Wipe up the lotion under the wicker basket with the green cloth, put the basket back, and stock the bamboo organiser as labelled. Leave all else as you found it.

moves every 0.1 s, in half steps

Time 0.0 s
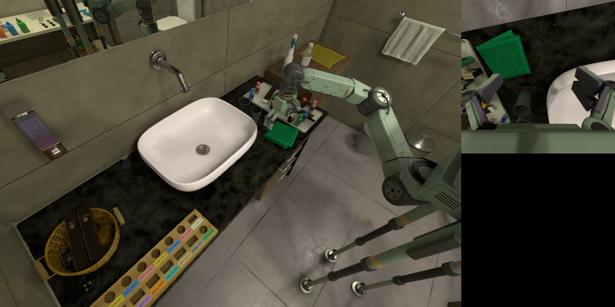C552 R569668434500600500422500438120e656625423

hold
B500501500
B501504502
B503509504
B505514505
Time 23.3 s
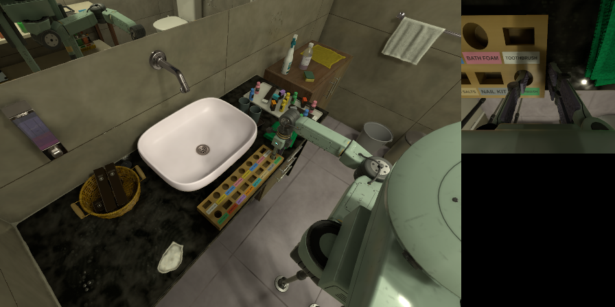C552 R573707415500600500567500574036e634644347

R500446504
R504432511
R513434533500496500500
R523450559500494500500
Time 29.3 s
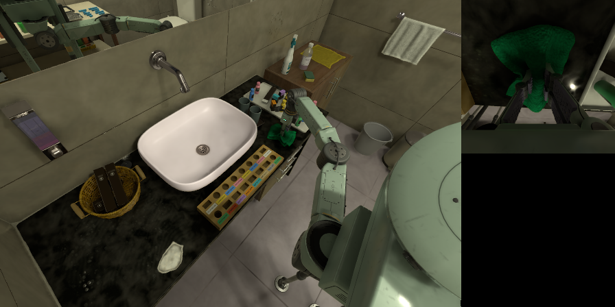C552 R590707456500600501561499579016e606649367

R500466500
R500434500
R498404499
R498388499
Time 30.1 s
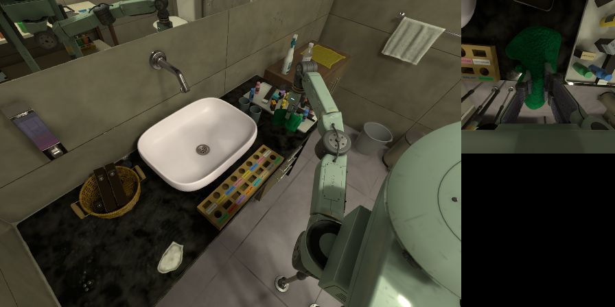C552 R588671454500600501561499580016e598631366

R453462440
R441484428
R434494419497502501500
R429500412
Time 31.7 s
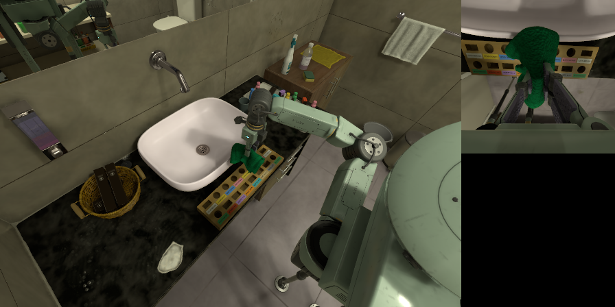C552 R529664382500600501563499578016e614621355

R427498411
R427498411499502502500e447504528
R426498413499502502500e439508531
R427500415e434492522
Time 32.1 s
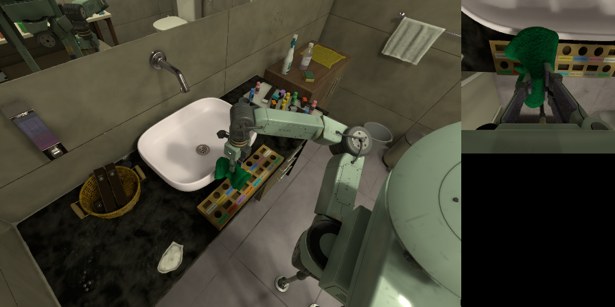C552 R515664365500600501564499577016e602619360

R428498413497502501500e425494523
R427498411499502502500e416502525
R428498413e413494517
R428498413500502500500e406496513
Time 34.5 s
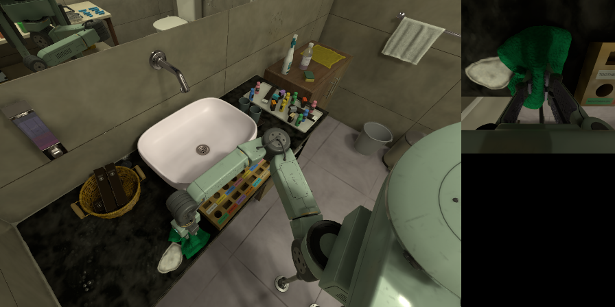C552 R474705315500600500566500575016e547635368

R475506473
R459506456
R449506443
R444506436
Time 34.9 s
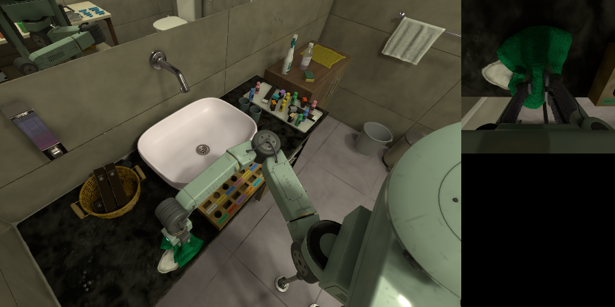C552 R468705309500600500566499575016e536635364

R441504433
R440504434
R440506434
R440506434
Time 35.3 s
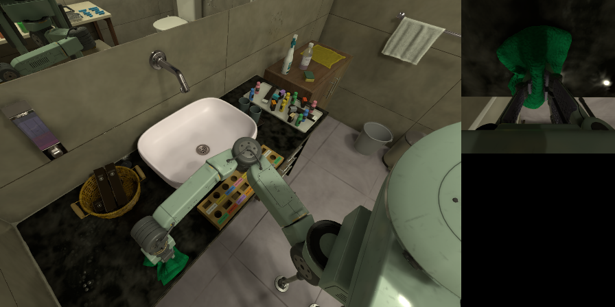C552 R455705293501600500566499575016e519635355

R442504435
R448504441
R458504452
R487506485
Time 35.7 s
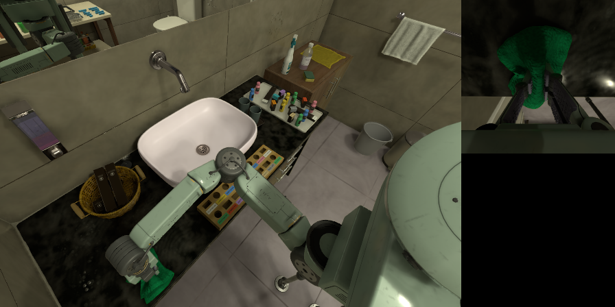C552 R444705281501600500566499575016e507636345

R518506522
R543504549
R553504562e561502555
R557504566
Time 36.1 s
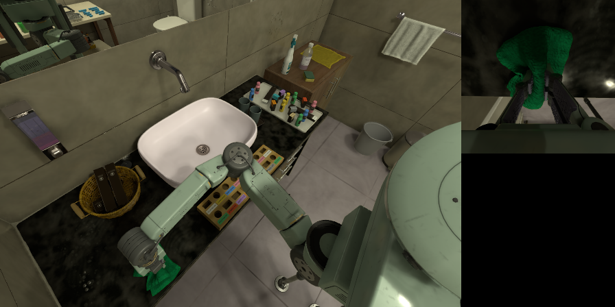C552 R451706289499600500566501575016e515636352

R558504565
R560504566
R561504568
R559504567
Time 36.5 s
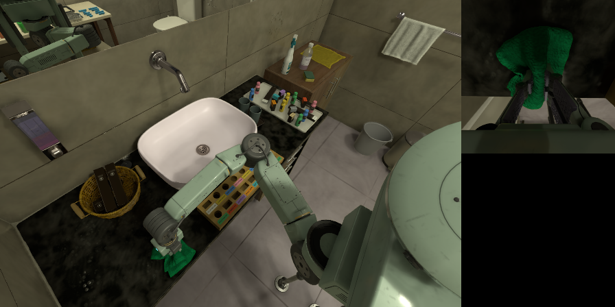C552 R463706302499600500566501575016e531635362

R556504564
R551504552
R543504536
R532504506
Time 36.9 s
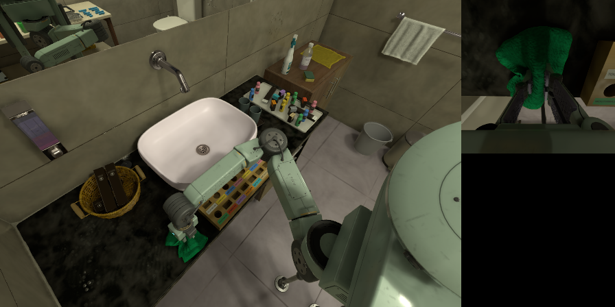C552 R473706313499600500566501575016e545635368

R519504478
R491504454
R461502442
R445504434e418508468
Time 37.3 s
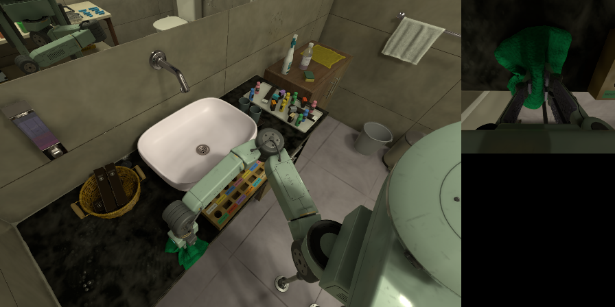C552 R472706305500600500566500575016e538634365

R442504435
R442502435
R444502436
R441504433
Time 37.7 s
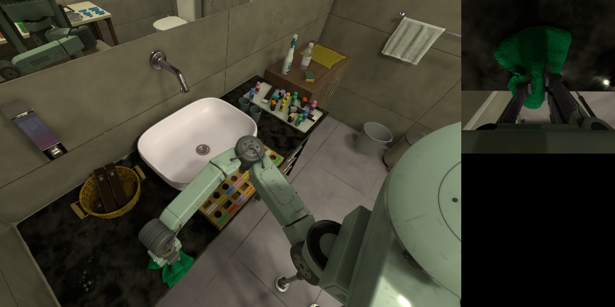C552 R460706292501600500566499575016e522635356

R441504433
R446502440
R454502448
R475504473
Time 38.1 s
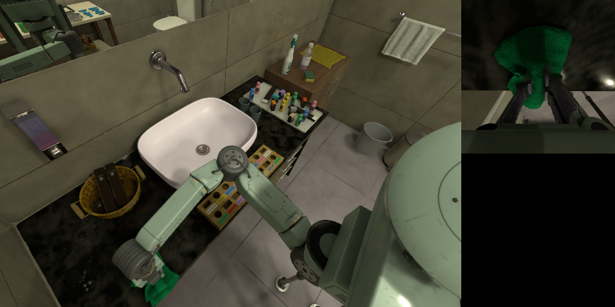C552 R449706279501600500566499575016e508636345

R501504503
R530502534
R549502556
R557502566
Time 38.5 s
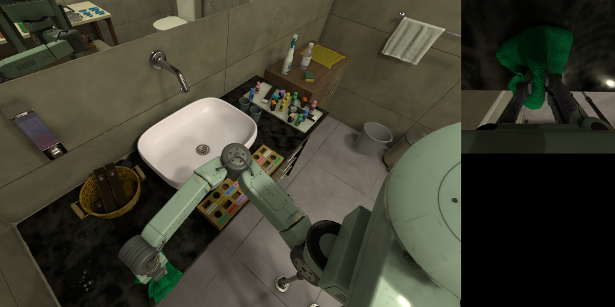C552 R453706284499600500566501575016e514635351

R558504565e568502552
R559504567
R560504566
R559502567
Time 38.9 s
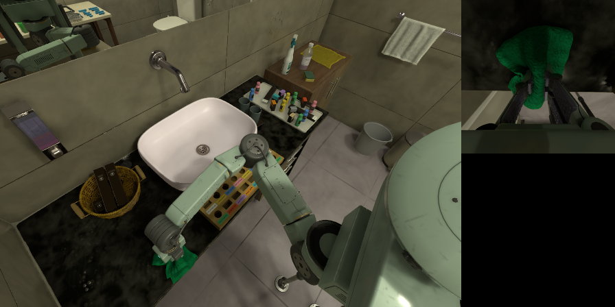C552 R465706297499600500566501575016e530635361

R557502566
R551504557
R543500549
R536482541
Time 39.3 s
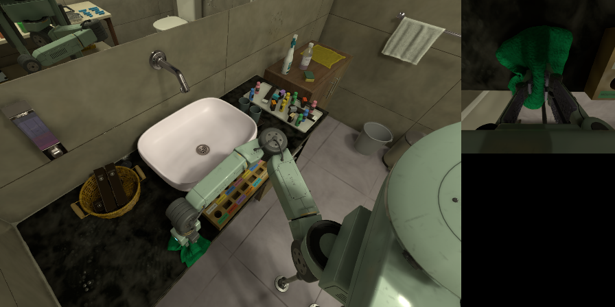C552 R476705309499600500566501575016e545634367

R532460535
R529438533
R528426531e549476503
R528420531
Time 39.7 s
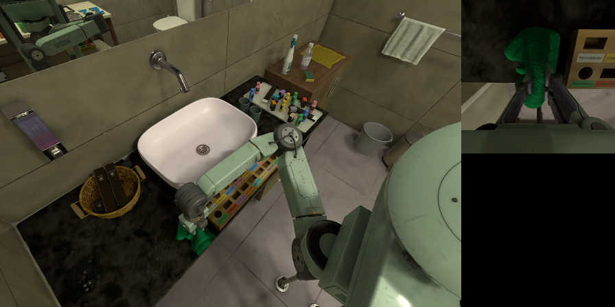C552 R482694317500600500566500575016e556629369

R528424531
R521440525
R515460516
R505480509
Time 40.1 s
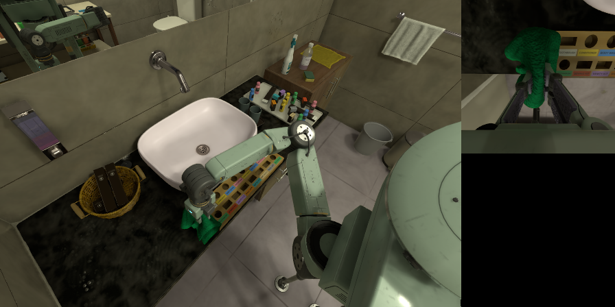C552 R487681322500600500566500575016e564625368

R501494503
hold
hold
hold
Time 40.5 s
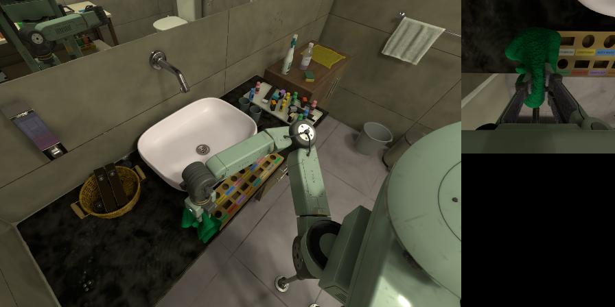C552 R487680322500600500566500575016e565625368

hold
hold
hold
hold
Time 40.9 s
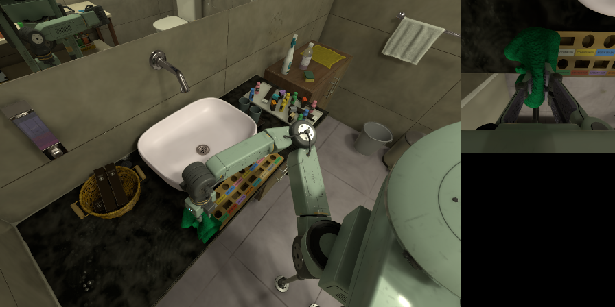C552 R487680322500600500566500575016e565625368

hold
hold
hold
hold
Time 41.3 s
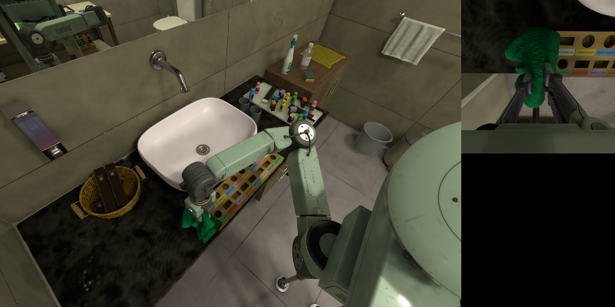C552 R487680322500600500566500575016e565625368

hold
hold
hold
R500482500
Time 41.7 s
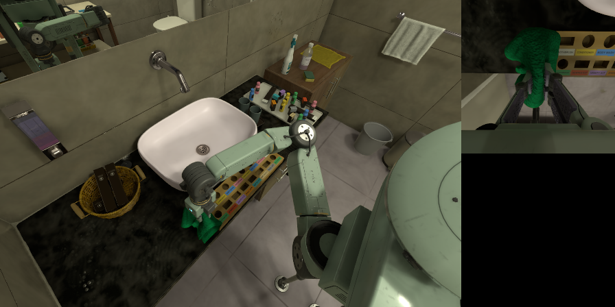C552 R487680322500600500566500575016e565625368

R503462504
R516440518
R531430539
R548452562
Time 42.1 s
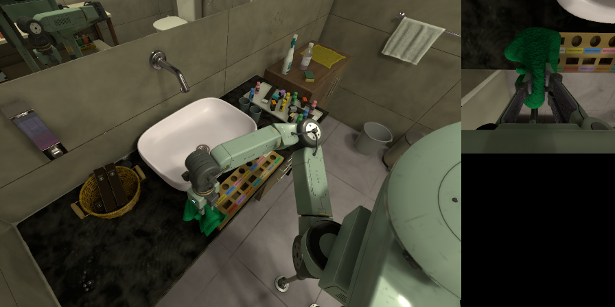C552 R490668326500600500566500575016e570621367

R561480582
R569496589498498499500e588540506
R570500590e589538499
R567502589e591504481
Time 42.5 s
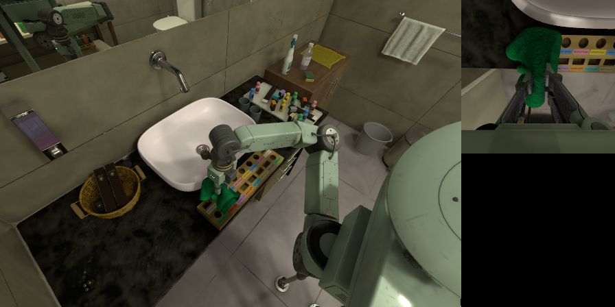C552 R504666344499600499566501576016e589628368

R569502589503498499500e587500474
R569500588e581494469
R570500590e573492466
R569500589e562502472
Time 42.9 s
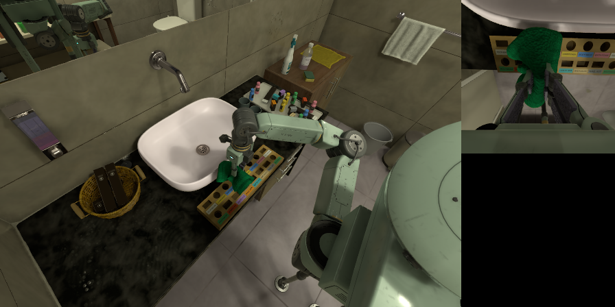C552 R517666361500600500565500576016e607627361

R569500589501498498500e552512478
R567502589e544492472
R568500591e540490472
R567498589502498501500e531504481
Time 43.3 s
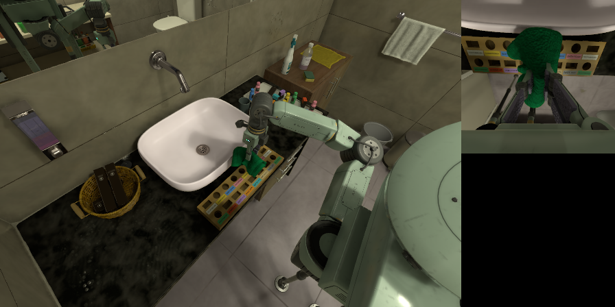C552 R532666381500600499564500577016e617627356

R569500589
R569502589
R567500589e510486487
R567500589501498498500e502480490
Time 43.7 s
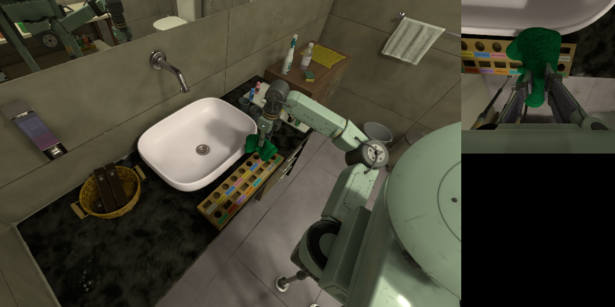C552 R549666402500600499563501577016e621628353

R569498589e498494499
R568500591
R566502590503498499500
R564502590
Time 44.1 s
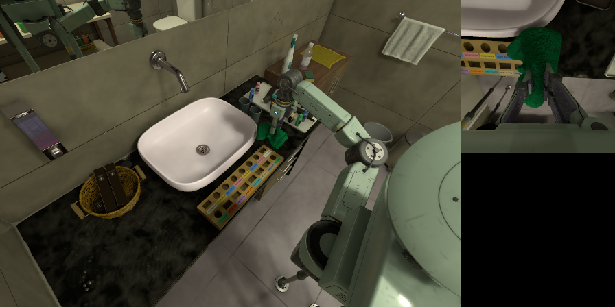C552 R564666422500600499562501578016e619628355

R566500590503498499500
R568500591
R564502590503498499500
R558506584
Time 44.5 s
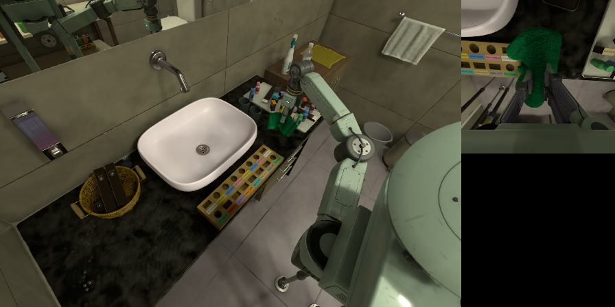C552 R579666441500600499562501579016e611629360

R554510578503498499500
R545532565
R531564547501498498500
R515588529
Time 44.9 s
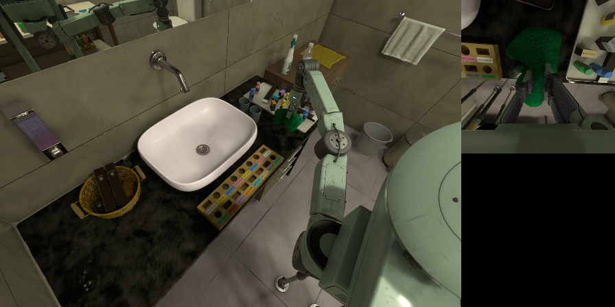C552 R589671453499600500561501579016e597634367

R503596512
R496596503
R497590501
R497572501
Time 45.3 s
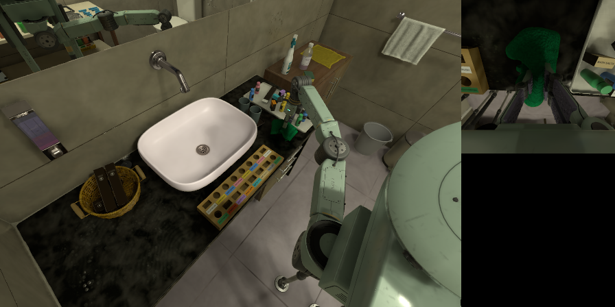C552 R590694456500600500561500579016e602644367

R498554499
R498536499
R500530500
R500520500
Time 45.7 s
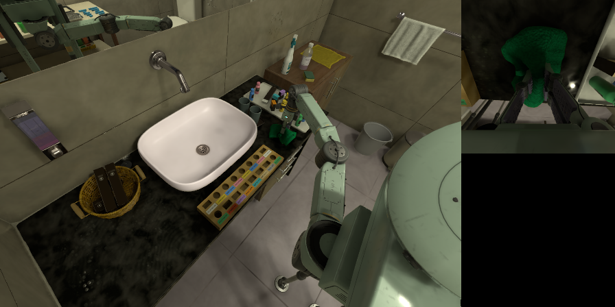C552 R590703456500600500561500579016e604648367

R500510500
hold
hold
R500502500500498500540
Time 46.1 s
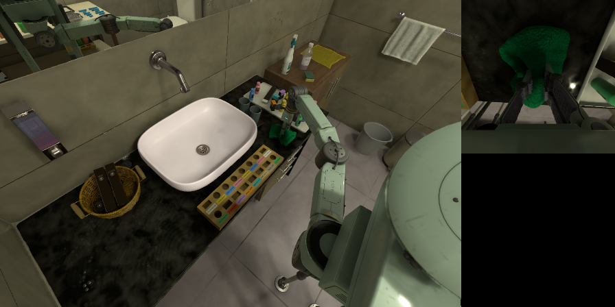C552 R590704456500600500561500579016e605649367

R500502500500498500540
R500502500500500500540
R500502500500500500540
hold
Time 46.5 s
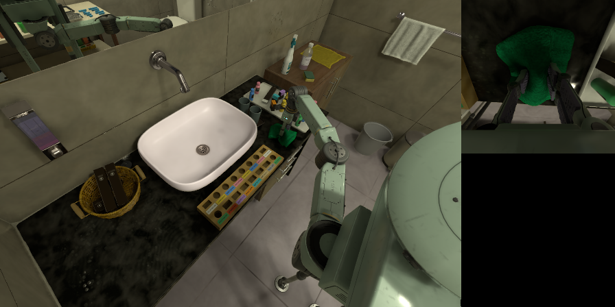C552 R590704456500600500560500580040e605649367

hold
hold
hold
hold
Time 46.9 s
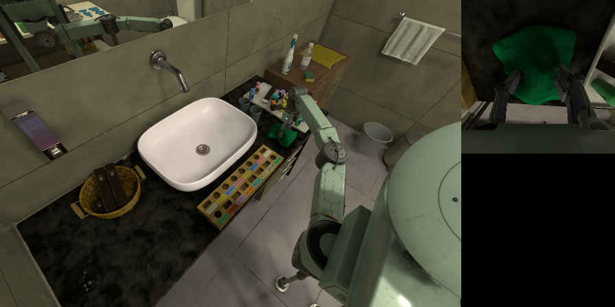C552 R590704456500600500560500580066e605649367

hold
R500482500500500500490
R498460499500500500490
R489430495500500500475
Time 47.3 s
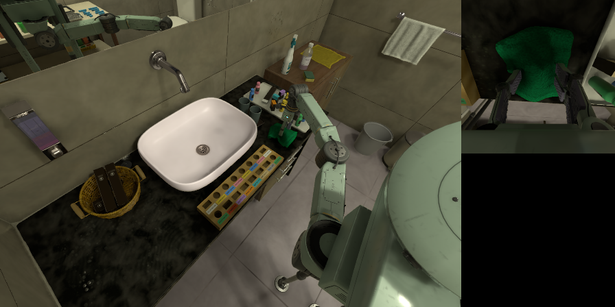C552 R590700456500600500560500580059e604647367

R477412487
R460412477502494501500
R449428467502488501500
R438446462501476503500
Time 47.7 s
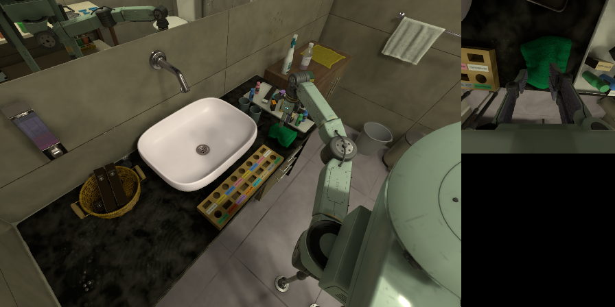C552 R582683451500600501557499582040e606638365

R431462459500466504500
R423476453500462504500
R415486449500462504500
R406492445502462505500
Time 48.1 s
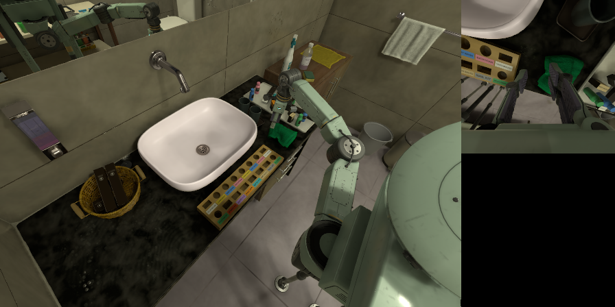C552 R566677441497600502533499594040e610635363

R403496444502464505500
R404498442502464505500
R400498440500462504500
R402498441500464504500
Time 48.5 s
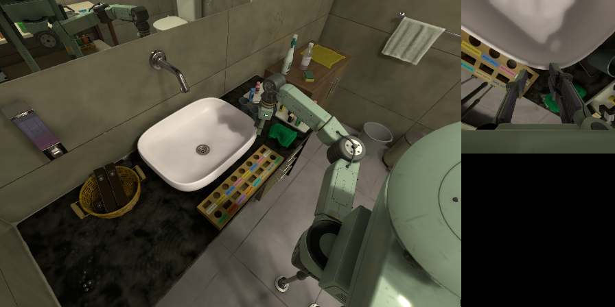C552 R548676430494600503510498600040e609635363

R401498443502464505500
R405500444502464505500
R401498443502464505500
R402498441500464504500
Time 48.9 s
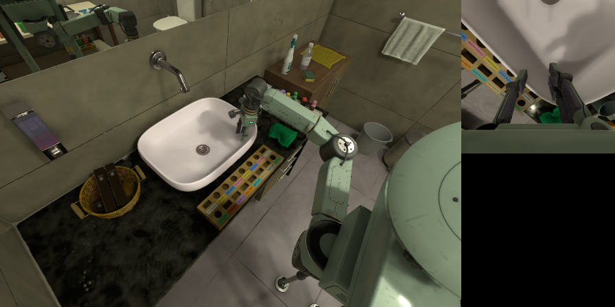C552 R527675418490600502483496598040e603635366

R402498441500464504500
R405498443503464504500
R402498441505464504500
R401498443506464505500
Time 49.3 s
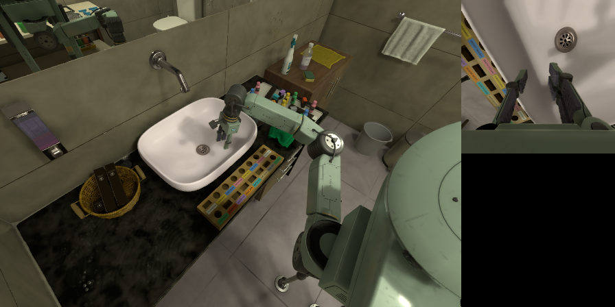C552 R506675405488599501457494590040e592635369

R401498443506464505500
R402498441506464505500
R402496441507464503500
R404498442507464503500
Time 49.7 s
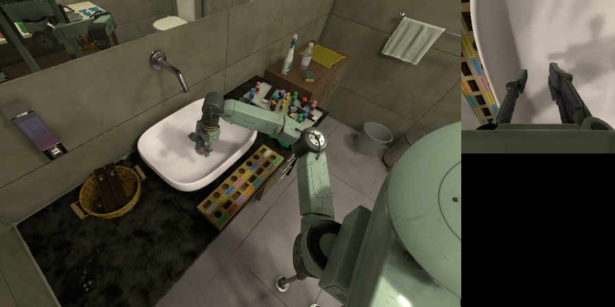C552 R481674391484599502432487572040e577635371

R405498444506464505500
R402498441506464505500
R404498442508466506500
R402498441508464506500
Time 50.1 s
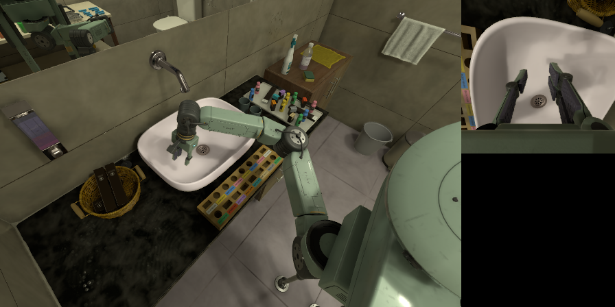C552 R460674378480598502416482551040e560635371

R403498444507464503500
R403498444507464503500
R404498442506464505500
R404500442508464506500
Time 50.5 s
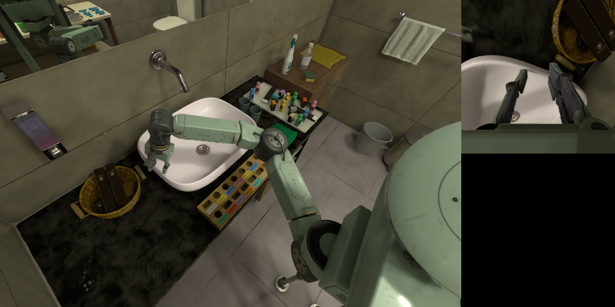C552 R442673367478598502407478529040e541635366

R408508446508466506500
R423528453506472505500
R445550466503480504500
R470554484
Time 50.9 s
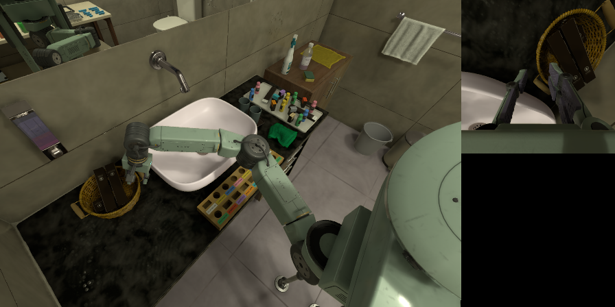C552 R423679355475597501403475504040e527638360

R489544495502498501500
R500524500
hold
hold
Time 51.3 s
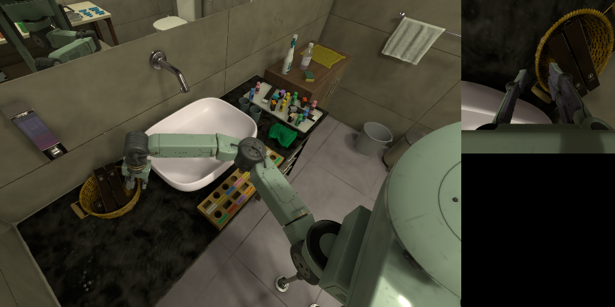C552 R422685355474597501403474503040e526640361

R500500500
hold
hold
hold
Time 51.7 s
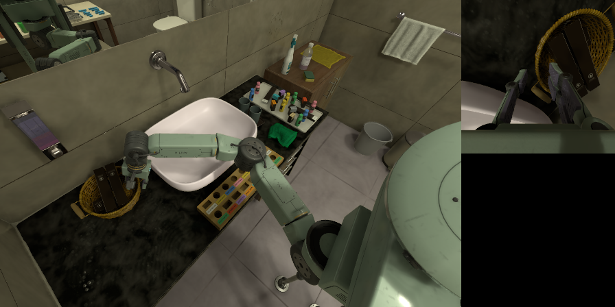C552 R422685355474597501403474503040e526640361

hold
R499512502
R496526503
R492542503
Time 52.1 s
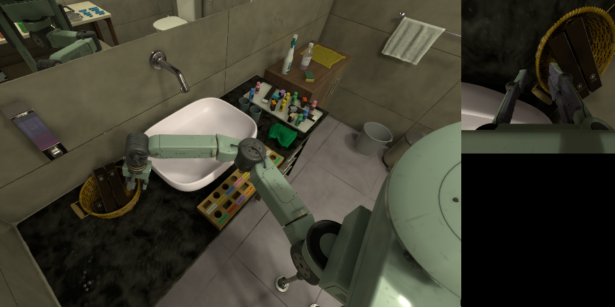C552 R421688355475597501403474503040e526642361

R488550501
R487554500
R487552500
R488544501
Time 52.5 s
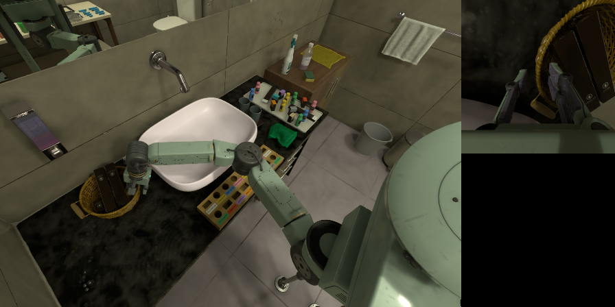C552 R419699355475597501403475503040e524647361

R491534500e496526498
R496516500
R498504499
hold
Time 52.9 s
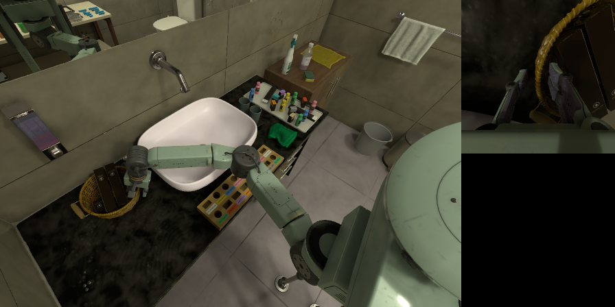C552 R417703356474597501403474503040e523651360

hold
R500502500500500500460
hold
hold
